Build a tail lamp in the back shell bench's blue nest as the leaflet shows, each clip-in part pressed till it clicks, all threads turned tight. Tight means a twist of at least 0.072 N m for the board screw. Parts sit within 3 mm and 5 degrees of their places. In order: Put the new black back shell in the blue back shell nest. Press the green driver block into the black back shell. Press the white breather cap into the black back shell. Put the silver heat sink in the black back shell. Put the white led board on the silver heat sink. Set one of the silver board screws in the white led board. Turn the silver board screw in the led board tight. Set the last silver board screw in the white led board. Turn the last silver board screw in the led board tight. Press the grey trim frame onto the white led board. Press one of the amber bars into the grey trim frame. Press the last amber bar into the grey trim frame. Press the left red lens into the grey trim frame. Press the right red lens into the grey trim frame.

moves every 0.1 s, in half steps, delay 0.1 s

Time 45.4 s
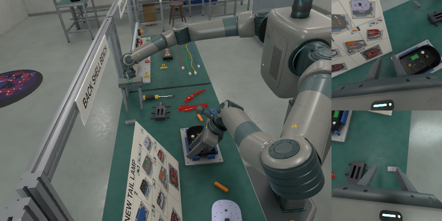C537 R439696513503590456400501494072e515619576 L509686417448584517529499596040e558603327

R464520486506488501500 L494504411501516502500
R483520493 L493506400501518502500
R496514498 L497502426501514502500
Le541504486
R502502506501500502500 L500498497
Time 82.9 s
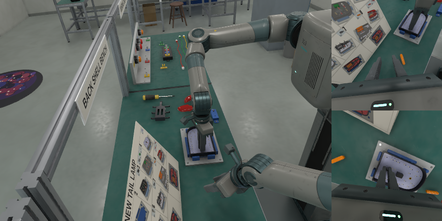C537 R524707443500600500481500598008e532609522 L524687379462581545576500565040e605594296

R501498502498632501500
R501498502497632500500e501512502
R501498502497634500500
R501498502498634501500
R501498502500626500500
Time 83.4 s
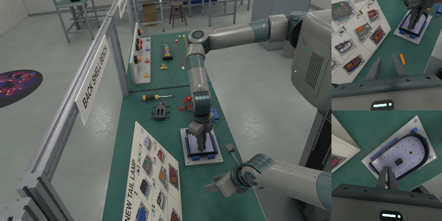C537 R524707443500600500575500566008e532611523 L524687379462581545576500565040e605594296

R501498502500586500500
R501498502500544500500
hold
hold
hold
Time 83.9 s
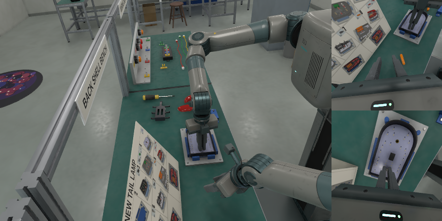C537 R524707443500600500597500523008e533614524 L524687379462581545576500565040e605594296

R501496502500452500510
R502496503500406500508e498486494
R502498503500374500500
R504498502500368500500
R504498502500366500500
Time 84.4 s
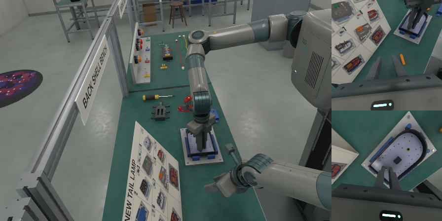C537 R524707443500600500571500571016e532612523 L524687379462581545576500565040e605594296

R501496502500366500500e498486494
R501496502500366500500
R501496502500366500500
R502498503500366500500
R502498503500364500500e499488491
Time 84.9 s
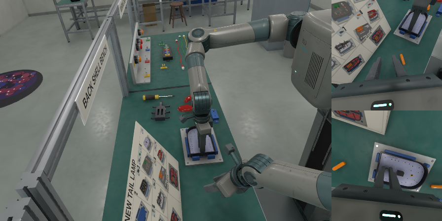C537 R524707443500600500475500597016e532609522 L524687379462581545576500565040e605594296

R501498502500364500500
R503498500500366500500
R501498502500366500500
R502498503500366500500e499490496
R502498503500366500500
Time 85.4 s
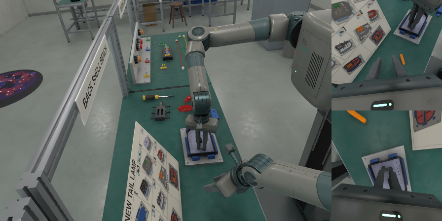C537 R524707443500600500404500526016e532606521 L524687379462581545576500565040e605594296

R503498500500366500500
R503498500500366500500
R501498502500364500500
R502498503500364500500e499492496
R502498503500366500500
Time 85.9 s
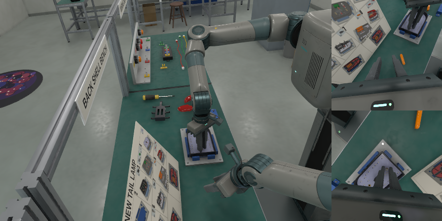C537 R524707443500600500429500430016e532605521 L524687379462581545576500565040e605594296

R501498502501366502500
R503498500500366500500
R503498500500364500500e500492493
R502498503500366500500
R501498502501366502500
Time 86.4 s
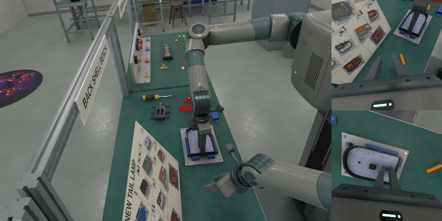C537 R524707443500600500526500403016e532603520 L524686379462581545576500565040e605595296

R502500503501366502500
R501498502501364502500
R501498502500372500500
R501498502500412500500
R501498502500456500500
